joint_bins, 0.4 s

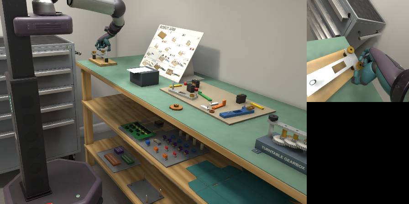R joints 3 102 77 62 -56 59 -77, 493 365 914, 0 1 -100, -52 85 1, 22, tips 17 21 106, 18 72 107, 7 44 74, -10 40 66, -21 39 60. Torso joints 877. Base. Camera -313 -1437 1301, 53 77 -36, 83 -55 4

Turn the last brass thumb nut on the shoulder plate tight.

133 128 129 122 131 134 119 64 128 128 128 128 129 128 128 128 128 128 128 128 128 128 128 128 129 128 128
